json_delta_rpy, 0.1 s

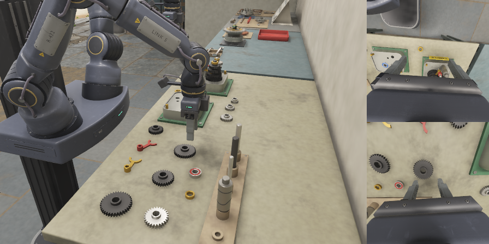R 496 -81 921, 0 0 -100, -8 100 0, 51. L 283 377 1068, 0 0 -100, 0 100 0, 110. Base. Camera 679 -784 1358, -25 84 -49, 96 29 0

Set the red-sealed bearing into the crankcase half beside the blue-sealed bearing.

{"right": {"position": {"x": 8.7, "y": -22.9, "z": -0.9}, "rotation": {"roll": 0.4, "pitch": -0.2, "yaw": 0.5}}}
